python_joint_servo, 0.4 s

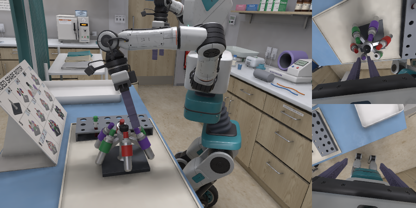R joints 146 1 -96 78 -34 98 -102, 299 58 281, 0 0 -100, 0 -100 0, 128. L joints 10 129 -21 89 119 -104 9, 228 597 158, -37 9 -93, 36 -90 -23, 25. Torso joints 261. Base. Camera 13 1221 486, 22 -90 -37, -96 -26 6
right.servo_j([2.548, 0.023, -1.670, 1.358, -0.599, 1.710, -1.786])
right.gripper.move(0.128)
left.servo_j([0.169, 2.256, -0.369, 1.552, 2.068, -1.808, 0.160])
left.gripper.move(0.025)
torso.move(0.261)
base.move(0.000, 0.000, 0.000)

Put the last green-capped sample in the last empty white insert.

right.servo_j([2.548, 0.023, -1.671, 1.360, -0.599, 1.708, -1.786])
left.servo_j([0.036, 2.300, -0.195, 1.506, 2.186, -1.725, 0.429])
